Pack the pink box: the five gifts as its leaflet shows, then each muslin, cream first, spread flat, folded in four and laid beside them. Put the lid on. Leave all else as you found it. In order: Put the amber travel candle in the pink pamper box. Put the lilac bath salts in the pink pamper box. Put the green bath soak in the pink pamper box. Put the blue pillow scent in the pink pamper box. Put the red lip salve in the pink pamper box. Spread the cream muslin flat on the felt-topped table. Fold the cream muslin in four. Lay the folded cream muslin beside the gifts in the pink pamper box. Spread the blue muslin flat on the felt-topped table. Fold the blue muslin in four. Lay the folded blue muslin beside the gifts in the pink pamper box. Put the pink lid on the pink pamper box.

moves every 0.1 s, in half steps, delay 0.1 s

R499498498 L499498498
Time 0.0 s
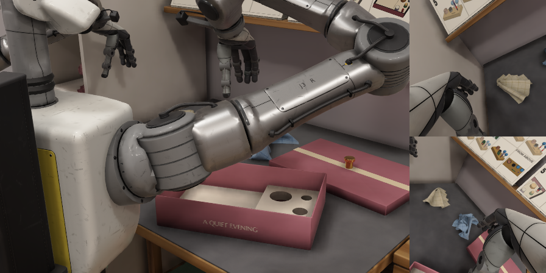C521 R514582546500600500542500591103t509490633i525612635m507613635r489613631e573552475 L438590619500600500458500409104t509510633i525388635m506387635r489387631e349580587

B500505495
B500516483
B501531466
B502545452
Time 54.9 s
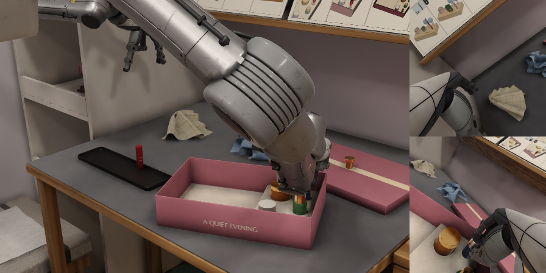C521 R551628511510597524537474589008t516537634i526568636m506556634r489547560e513544405 L455590629500600500432500426104t509510633i526388635m506387635r489456571e348537613

Rt498511497
Rt498511497
Rt498511497
Rt498512497
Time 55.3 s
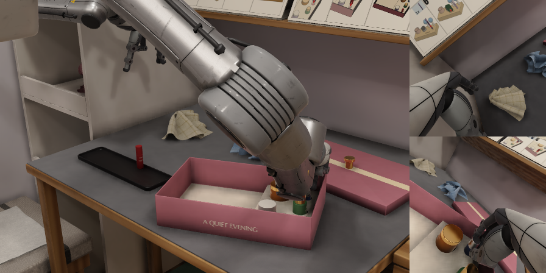C521 R551630511510597524537474589008t516537634i526568636m506556634r489547560e512546405 L455590629500600500432500426104t509510633i526388635m506387635r489456571e348537613

Rt498512496
Rt498512496
R496496501t498512496
Rt498511496
Rt498511496
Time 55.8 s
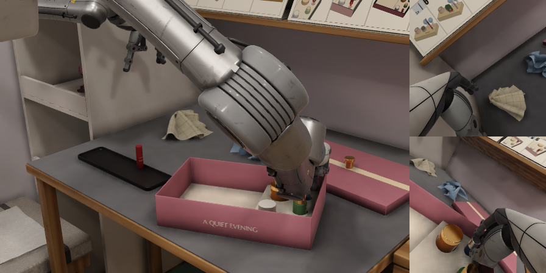C521 R551630511510597524537474589008t516537634i526568636m506556634r489547560e512546405 L455590629500600500432500426104t509510633i526388635m506387635r489456571e348537613

Rt498511497m500501501
Rt498512497
Rt499506498i499494498
Rt500500499i500501500m500499499
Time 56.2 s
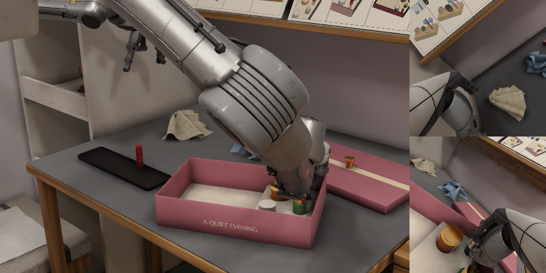C521 R551630512510597524537474589009t516537634i526568636m506557634r489547560e512546405 L455590629500600500432500426104t509510633i526388635m506387635r489456571e348537613

Rm500500499
Rt500499500i500501500m500501499
Ri500501500m500502500
Rt500499500i500501500m500502500
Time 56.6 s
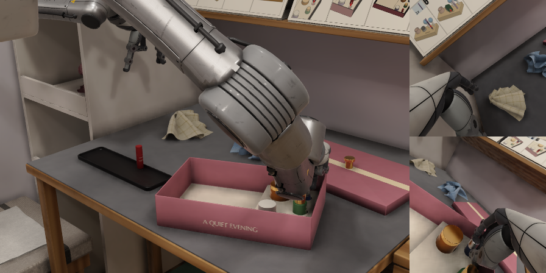C521 R551630512510597524537474589011t516535634i526570636m506557634r489547560e512546405 L455590629500600500432500426104t509510633i526388635m506387635r489456571e348537613

Rt499496500i500504500m500505501
Rt499495500m500510501r500498505
Rt499496500m500511501
Rt500499500i500499499r500499506
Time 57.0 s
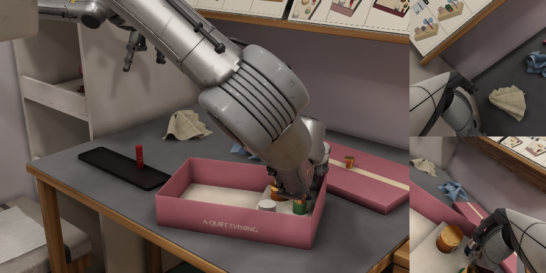C521 R551630512510597524537474589019t515532634i526573636m506562634r489547561e512546405 L455590629500600500432500426104t509510633i526388635m506387635r489456571e348537613

Ri500498500m500504501r500499506
Ri500497499r500499505
R498478501i500498500r500498504
R498442501r500499502
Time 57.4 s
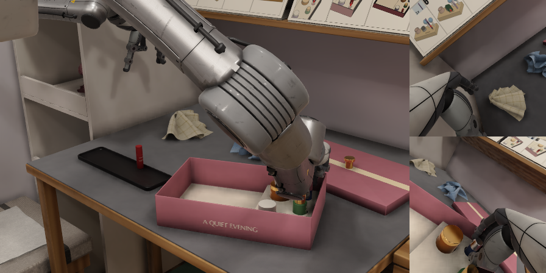C521 R551630512510597524537474589024t515531634i526572636m507570635r489544569e512546405 L455590629500600500432500426104t509510633i526388635m506387635r489456571e348537613

R484422508498498501500t500498500i500503500m500503500
R459430523496498501500e559418513
R434456538494500502500e552442532
R416480551495500503500t500499500e539474548
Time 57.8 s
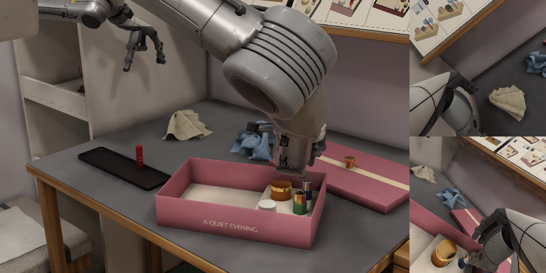C521 R547617514510597523536475590027t515529634i526573635m507573635r489543571e520533405 L455590629500600500432500426104t509510633i526388635m506387635r489456571e348537613

R405496556493500504500
R402502559493500504500
R401502557492498502500
R401502557492498502500e509532572
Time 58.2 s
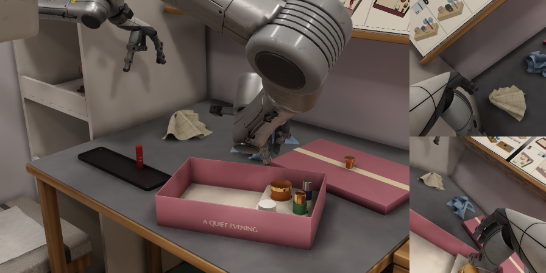C521 R529615525507598519538480590028t515529634i526574635m507573635r489543571e526531415 L455590629500600500432500426104t509510633i526388635m506387635r489456571e348537613

R402502559492500502500e504536578
R402502559493500504500e499542581
R402502559493500504500e493546583
R404502559492500502500e486546587
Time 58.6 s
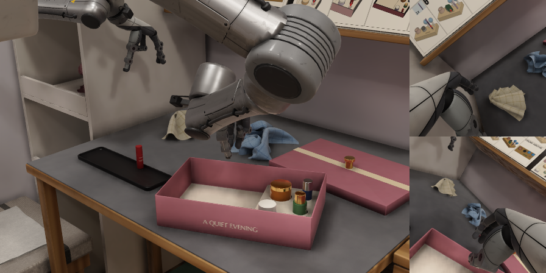C521 R509616537506599514537485592028t515529634i526574635m507573635r489543571e527539430 L455590629500600500432500426104t509510633i526388635m506387635r489456571e348537613

R404502559492500502500e478546589
R403502557492500502500e472546590
R401502557493500504500e468546591
R404502559495500503500e462542593
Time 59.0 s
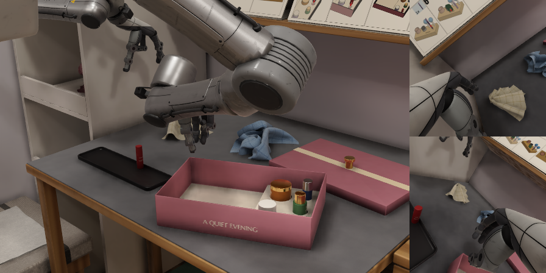C521 R488618549504600508538491592028t515529634i526574635m507573635r489543571e522549447 L455590629500600500432500426104t509510633i526388635m506387635r489456571e348537613

R404502559494498502500e454538593
R403502557492498502500e448534592
R403502557492500502500e443530591
R406502558495500503500e439526591
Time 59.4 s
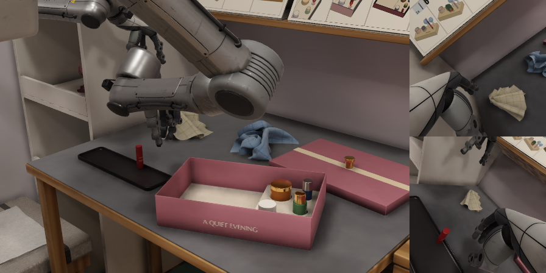C521 R468619561502600503537497593028t515529634i526574635m507573635r489543571e512558466 L455590630500600500432500426104t509510633i526388635m506387635r489456571e348537613

R425500545497500503500e450518569
R462498520498500501500
hold
R503498495
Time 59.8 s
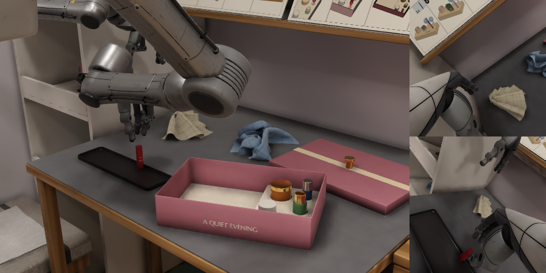C521 R453619570500600499538500593028t515529634i526574635m507573635r489543571e502562480 L455590630500600500432500426104t509510633i526388635m506387635r489456571e348537613

hold
hold
hold
R501500498
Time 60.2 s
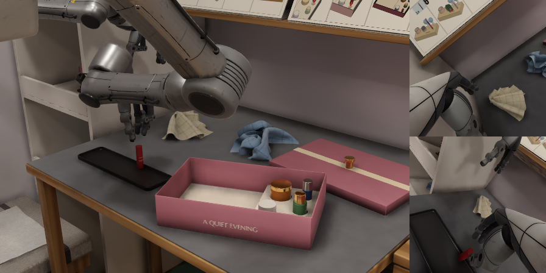C521 R453619570500600500538500593028t515529634i526574635m507573635r489543571e502562480 L455590629500600500432500426104t509510633i526388635m506387635r489456571e348537613

hold
hold
hold
R499498496
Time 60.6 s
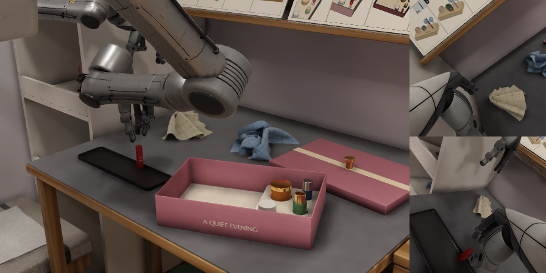C521 R453619570500600500538500593028t515529634i526574635m507573635r489543571e503562480 L455590630500600500432500426104t509510633i526388635m506387635r489456571e348537613

R499500496
R505518495
R509536494
R507546494
